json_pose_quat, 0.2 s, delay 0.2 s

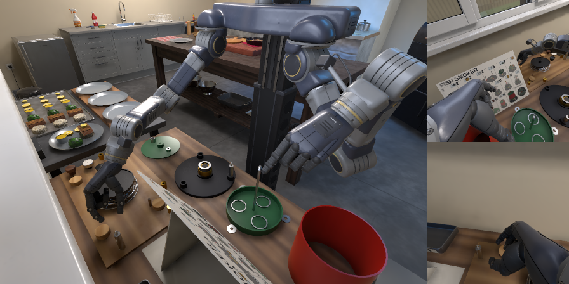R 687 59 95, 9 54 -84, 98 -17 0, 18, tips 15 24 124, 15 71 125, 6 43 74, -10 40 66, -21 39 60. L 372 352 282, -5 -37 -93, -99 13 0, 72, tips 15 12 123, 15 -106 124, 6 -44 75, -10 -40 66, -21 -39 60. Base. Camera 741 526 582, -56 -61 -56, -74 67 0
{"right": {"position": [0.687, 0.059, 0.095], "rotation": [0.184, -0.735, -0.616, -0.216], "gripper": 0.018, "thumb": [0.015, 0.024, 0.124], "index": [0.015, 0.071, 0.125], "middle": [0.006, 0.043, 0.074], "ring": [-0.010, 0.040, 0.066], "little": [-0.021, 0.039, 0.060]}, "left": {"position": [0.372, 0.352, 0.282], "rotation": [0.144, 0.649, -0.736, 0.126], "gripper": 0.072, "thumb": [0.015, 0.012, 0.123], "index": [0.015, -0.106, 0.124], "middle": [0.006, -0.044, 0.075], "ring": [-0.010, -0.040, 0.066], "little": [-0.021, -0.039, 0.060]}, "base": [0.000, 0.000, 0.000]}

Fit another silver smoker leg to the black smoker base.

{"right": {"position": [0.692, 0.085, 0.075], "gripper": 0.013, "thumb": [0.015, 0.029, 0.123], "index": [0.015, 0.066, 0.124], "ring": [-0.010, 0.040, 0.065], "little": [-0.021, 0.039, 0.059]}, "left": {"position": [0.371, 0.352, 0.282], "middle": [0.006, -0.043, 0.075], "little": [-0.022, -0.039, 0.060]}}
